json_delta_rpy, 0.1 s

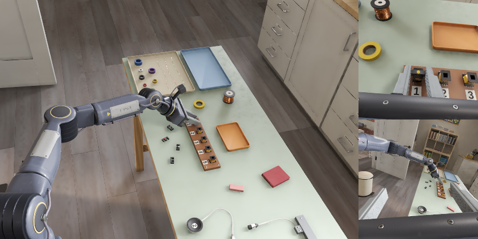R 456 -49 263, -13 99 -7, 92 14 35, 110. L 644 616 34, 78 0 -63, 0 -100 0, 24. Camera 263 -316 1013, 23 68 -70, 96 -28 5

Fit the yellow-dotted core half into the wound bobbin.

{"left": {"position": {"x": -0.2, "y": -0.3, "z": 0.0}, "grip": 0.13}}
